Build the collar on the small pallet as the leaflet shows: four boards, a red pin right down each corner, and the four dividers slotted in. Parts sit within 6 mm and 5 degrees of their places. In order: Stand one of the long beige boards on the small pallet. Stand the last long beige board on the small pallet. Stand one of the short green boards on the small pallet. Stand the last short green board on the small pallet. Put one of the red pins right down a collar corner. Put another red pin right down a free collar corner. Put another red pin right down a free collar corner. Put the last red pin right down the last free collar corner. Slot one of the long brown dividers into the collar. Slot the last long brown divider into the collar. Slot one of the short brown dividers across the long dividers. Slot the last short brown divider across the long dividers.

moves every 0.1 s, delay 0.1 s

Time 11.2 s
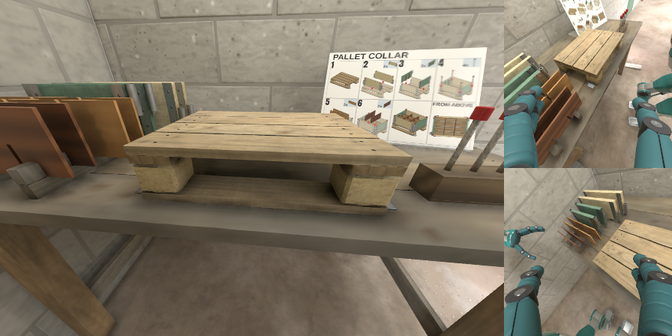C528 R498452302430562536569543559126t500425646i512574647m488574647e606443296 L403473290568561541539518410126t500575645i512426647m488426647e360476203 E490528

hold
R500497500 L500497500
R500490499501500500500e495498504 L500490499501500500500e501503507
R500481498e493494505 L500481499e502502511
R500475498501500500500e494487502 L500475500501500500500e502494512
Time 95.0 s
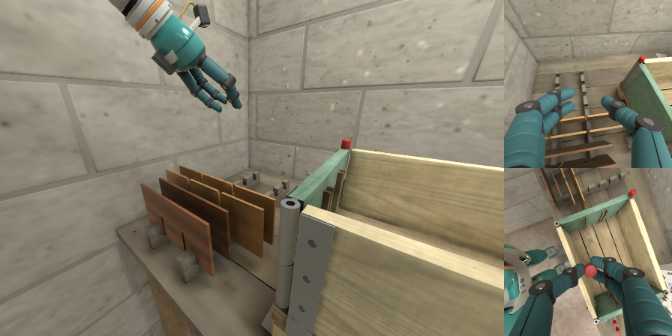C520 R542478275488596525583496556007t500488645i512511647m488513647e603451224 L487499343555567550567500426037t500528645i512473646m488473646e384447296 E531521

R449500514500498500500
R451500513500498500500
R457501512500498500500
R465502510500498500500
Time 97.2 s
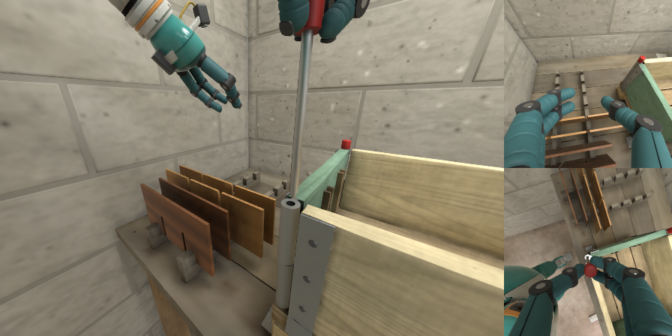C520 R509488285487596525580495560007t500488645i512511647m488513646e583451244 L487499343555567550567500426037t500528645i512473646m488473646e384447296 E531521

R500508501
R500509500
R500511500
R500517500
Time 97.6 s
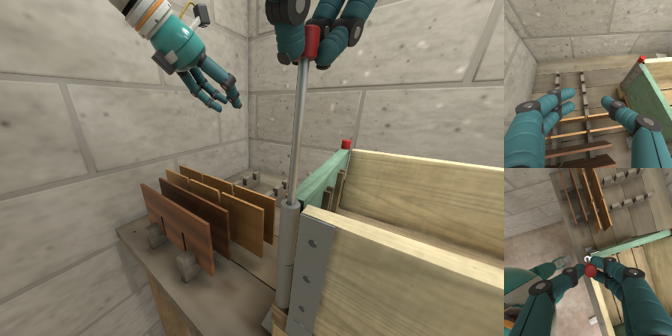C520 R509492285487596525580495560007t500488645i512511647m488513646e584454244 L487499343555567550567500426037t500528645i512473646m488473646e384447296 E531521

R500522500
R500524500
R500524500
R500522500
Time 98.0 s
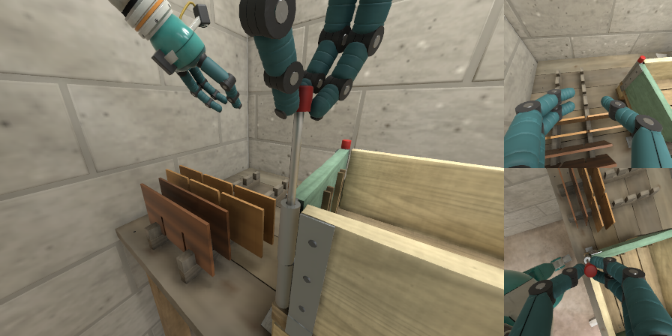C520 R509502285487596525580495560007t500488645i512511647m488513646e585460245 L487499343555567550567500426037t500528645i512473646m488473646e384447296 E531521

R500519500
R500518500
R500519500
R500521500
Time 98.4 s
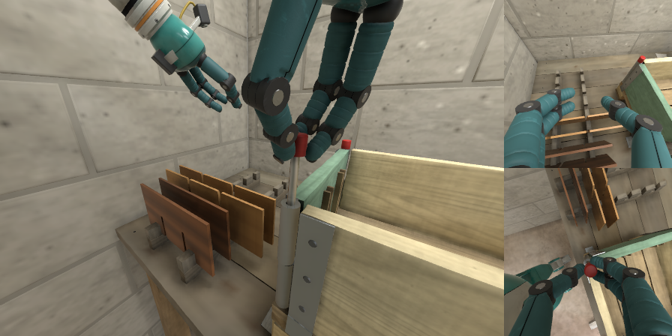C520 R509511285487596525580495560007t500488645i512511647m488513646e585465245 L487499343555567550567500426037t500528645i512473646m488473646e384447296 E531521

R500523500
R500520500
R500515500
R500507500
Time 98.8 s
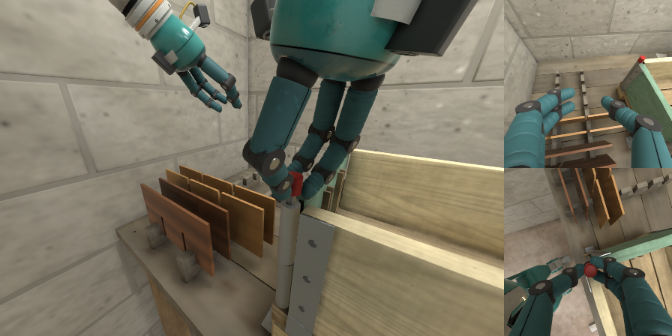C520 R509519285487596525580495560007t500488645i512511647m488513646e586470245 L487499343555567550567500426037t500528645i512473646m488473646e384447296 E531521

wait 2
Rt500512495i500490496m500490496
Rt500504499i500497499m500497499
Rt500499500i500501500m500501500
Rt500498500i500502500m500502500
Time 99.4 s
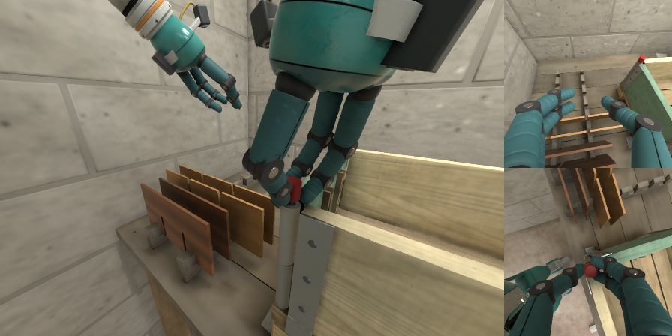C520 R509519285487596525580495560008t500487646i512512647m488513646e586470245 L487499343555567550567500426037t500528645i512473646m488473646e384447296 E531521

Rt500497499i500503499m500503500
Rt500497499i500504499m500505500
Rt500495500i500505500m500507501
Rt500497500m500507501
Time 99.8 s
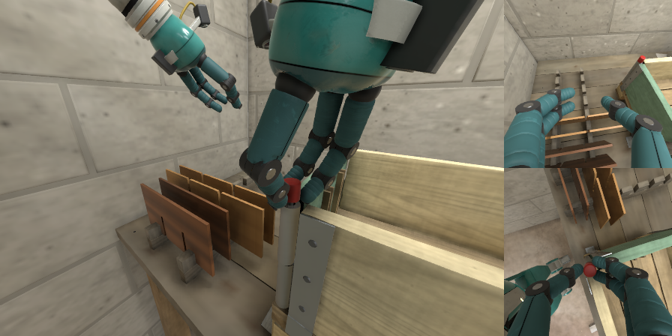C520 R509519285487596525580495560015t500484645i512515646m488515645e586470245 L487499343555567550567500426037t500528645i512473646m488473646e384447296 E531521

Rm500507501
Rm500506502
hold
Rm500498500
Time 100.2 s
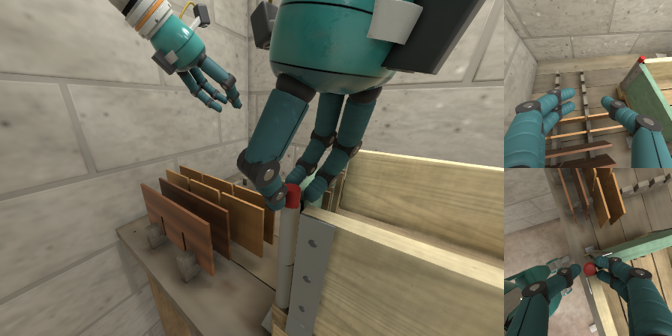C520 R509520285487596525580495560022t500481645i512518647m488522647e586470245 L487499343555567550567500426037t500528645i512473646m488473646e384447296 E531521

R500500500m500496500
Rm500496500 E498500
E484499
Rm500498500 E457498
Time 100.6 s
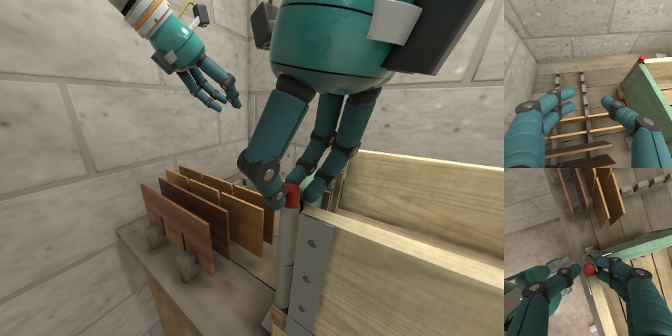C520 R508520285487596525579495562021t500481645i512518647m488520647e586470246 L485499343554567551569500427037t500528645i512473646m488473646e383447294 E531521

Rm500498499 E423496
Rm500498499 E392494
E370493
E359492
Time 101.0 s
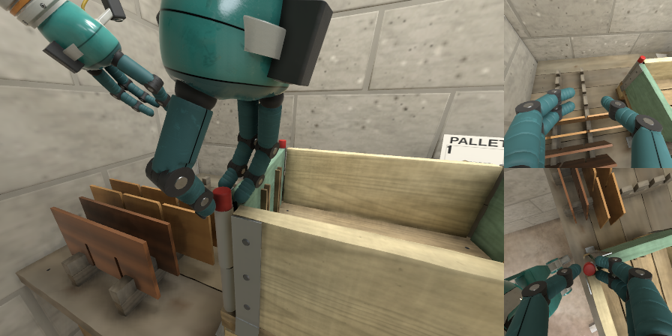C519 R484520284478596518548495588020t500481645i512518647m488518646e571471279 L441500328529567568592500460037t500528645i512473646m488473646e366447242 E507519

E361493
E375493
E401495
E436497
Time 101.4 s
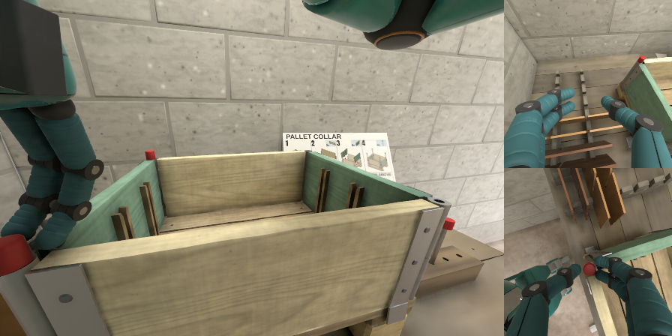C517 R456521267472596503494495600020t500481645i512518647m488518646e532471309 L396500281489567573599500515037t500528645i512473646m488473646e378448169 E475518

hold
hold
hold
hold
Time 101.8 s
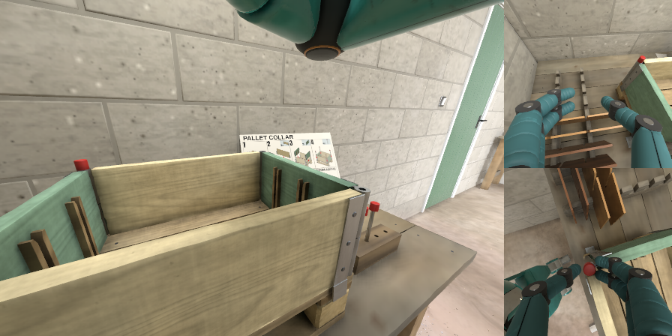C517 R452521262472596500482495598020t500481645i512518647m488518646e523472312 L390500269481567571596500526037t500528645i512473646m488473646e385448156 E469517

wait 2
R500492500t500498500i500502500m500502500
R501483501t500493500i500507500m500507500
R507474505500501501500t500493500
R516470511
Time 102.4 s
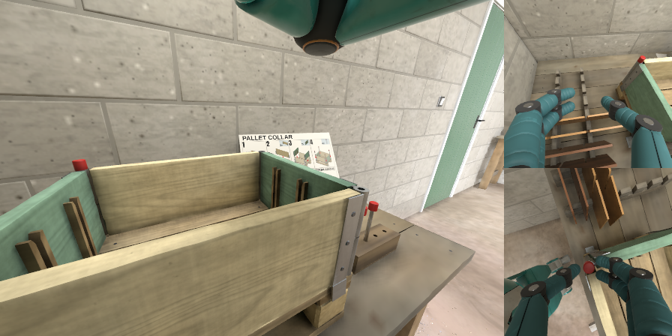C517 R452516263472596500483495598027t500477645i512522647m488522646e524468313 L390500269481567571596500526037t500528645i512473646m488473646e385448156 E469517

R529479521499502502500
R539491529499503503500
R543499533499503504500
R544500533499503504500e566503512
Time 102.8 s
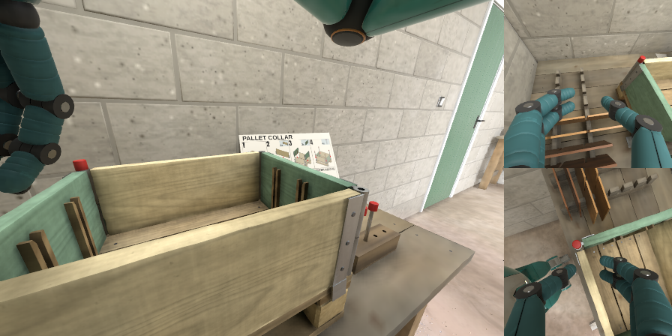C517 R466508273468595500486495599034t500474645i512525647m488525646e545467320 L390501269481567571596500526037t500528645i512473646m488473646e385448155 E469517

R544500532499503503500
R543500532499503503500
R543501532499503503500
R543501532499503503500
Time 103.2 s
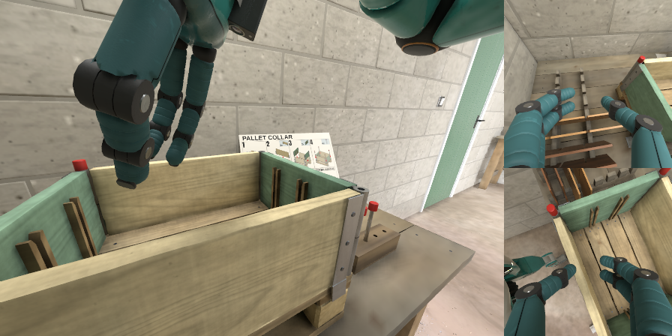C517 R485508287462593501491496600034t500474645i512525647m488525646e576468320 L390501269481567571596500526037t500528645i512473646m488473646e385448155 E469517

R543500532499504503500
R544500533499504503500
R544500533499503503500e563480462
R543500533499503503500e555473457
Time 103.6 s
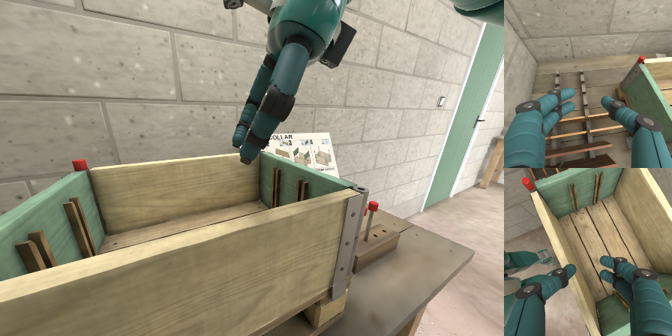C517 R504509301458591501497497600034t500474645i512525647m488525646e606463306 L390500269481567571596500526037t500528645i512473646m488473646e385448155 E469517

R543500533499503503500
R544500532499503503500
R544501532500504503500
R543500533500504504500
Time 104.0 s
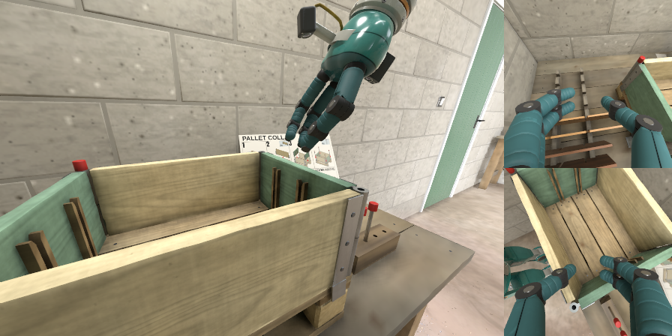C517 R524509315453588502502499600034t500474645i512525647m488525646e622449286 L390501269481567571596500526037t500528645i512473646m488473646e385448156 E469517

R543500532499503503500
R544502532499503503500
R544509529500502501500
R544516524500502498500
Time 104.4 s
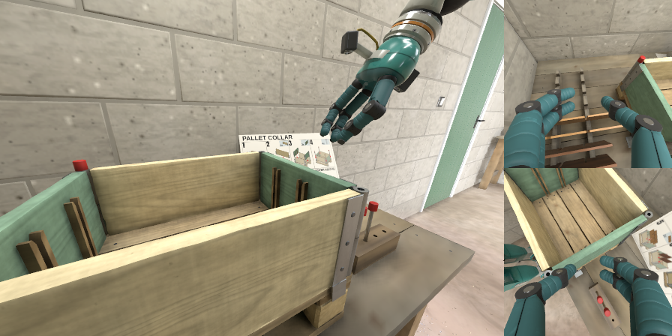C517 R543509329449586504507500600034t500474645i512525647m488525646e625441276 L390501269481567571596500526037t500528645i512473646m488473646e385448156 E469517

R542525517499501495500
R538533510499501492500
R534540506500501491500
R530542503500500491500
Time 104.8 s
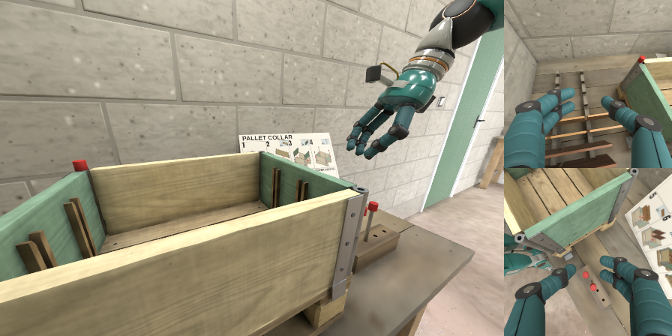C517 R561522335456590504509500600034t500474645i512525647m488525646e625441276 L390501269481567571596500526037t500528645i512473646m488473646e385448156 E469517

R522540501500500493500
R514534501500500495500
R507525501500500497500
R503516500500500498500
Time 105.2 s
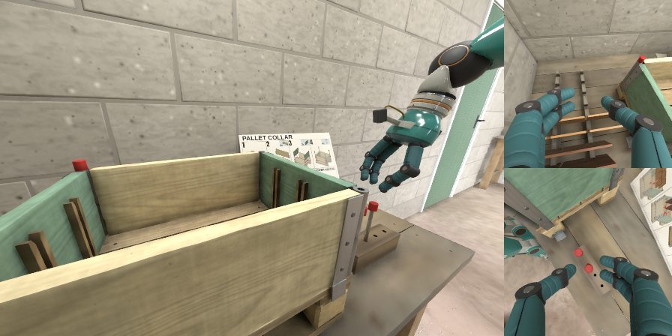C517 R570538335465593503509500600034t500474645i512525647m488525646e625446280 L390501269481567571596500526037t500528645i512473646m488473646e385448156 E469517

R501509500
R501504500
hold
hold
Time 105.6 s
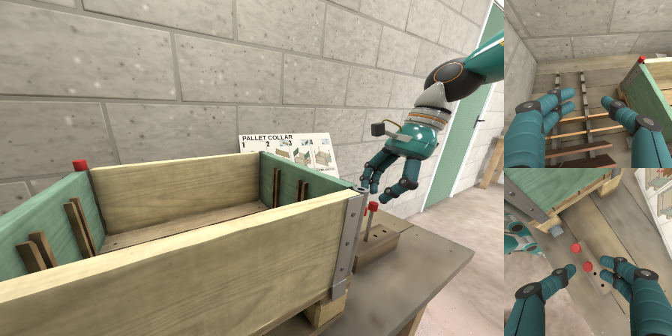C517 R571541336466594503509500600034t500474645i512525647m488525646e625447281 L390501269481567571596500526037t500528645i512473646m488473646e385448156 E469517

R500507499500500499500t500504500i500496500m500496500
R501515499i500495500
R501519499500500499500t500504500i500495500m500496500
R500518500t500504500i500495500m500496500
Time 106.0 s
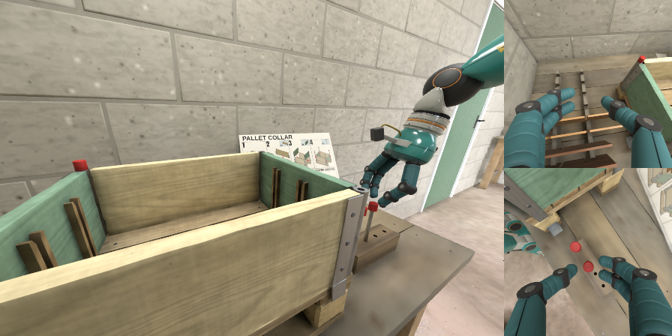C517 R571546335467594503508500600027t500477645i512522647m488522646e625449283 L390501269481567571596500526037t500528645i512473646m488473646e385448156 E469517

R500513500t500504500i500495500m500496500
R500507500t500504500i500495500m500496500
R500502500t500504500i500495500m500496500
Rt500504500i500495500m500496500
